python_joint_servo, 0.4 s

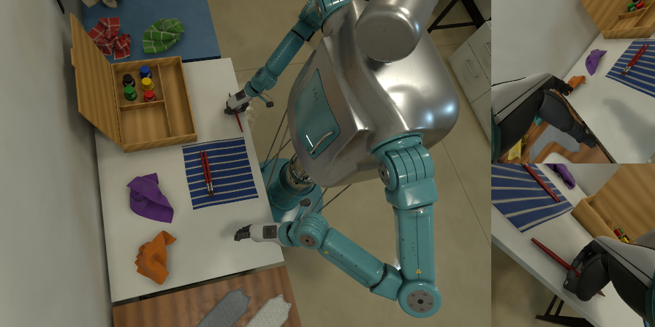R joints -21 40 -32 100 -19 -33 62, 250 -274 -1, 0 0 -100, 100 5 0, 0, tips 18 35 106, 19 55 108, 7 44 65. L joints -11 63 -15 138 30 -62 38, 328 271 243, -1 -1 -100, -97 25 1, 96, tips 15 12 123, 21 -106 124, 4 -106 125. Torso joints 452. Base. Camera 531 404 1275, -20 -33 -92, -96 23 12
right.servo_j([-0.365, 0.694, -0.563, 1.745, -0.324, -0.577, 1.079])
right.gripper.move(0.000)
right.move_thumb(0.018, 0.035, 0.106)
right.move_index(0.019, 0.055, 0.108)
right.move_middle(0.007, 0.044, 0.065)
left.servo_j([-0.186, 1.096, -0.258, 2.415, 0.526, -1.083, 0.671])
left.gripper.move(0.096)
left.move_thumb(0.015, 0.012, 0.123)
left.move_index(0.021, -0.106, 0.124)
left.move_middle(0.004, -0.106, 0.125)
torso.move(0.452)
base.move(0.000, 0.000, 0.000)

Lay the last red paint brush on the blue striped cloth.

right.servo_j([-0.377, 0.718, -0.558, 1.796, -0.304, -0.609, 1.073])
right.move_thumb(0.018, 0.038, 0.105)
right.move_index(0.020, 0.053, 0.106)
